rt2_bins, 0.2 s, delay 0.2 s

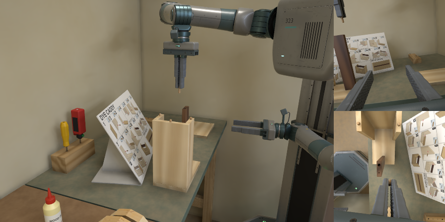R 507 -226 341, 0 -1 -100, 57 -82 1, 6. L 235 -185 137, 67 -74 -1, -74 -67 0, 76. Base. Camera 1007 618 538, -44 -85 -30, -89 46 0

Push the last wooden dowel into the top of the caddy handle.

0 128 132 125 128 128 131 255 128 128 128 128 128 128 104 128 128 128
